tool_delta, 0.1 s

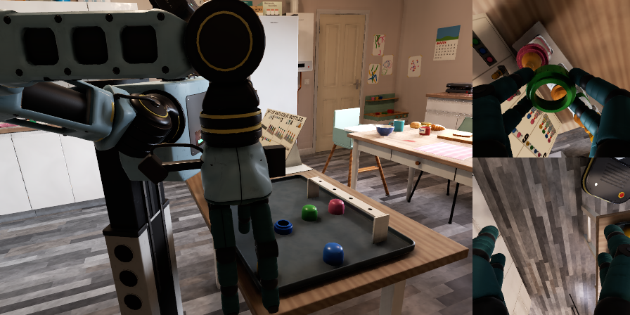R -7 199 274, 0 100 0, -16 0 99, 112, tips 19 -66 131, 19 66 131, -19 66 131, -19 -66 131. L 35 295 1388, 0 100 -1, -99 1 16, 37, tips 19 26 131, 19 -27 131, -19 -27 131, -19 27 131. Base. Camera 492, -1 29 96, 100 5 0

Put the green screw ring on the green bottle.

R500500500500500500500t500500500i500500500m500500500r500500500 L428544487500498453485t499490498i500515496m500515496r500484496 B500500500
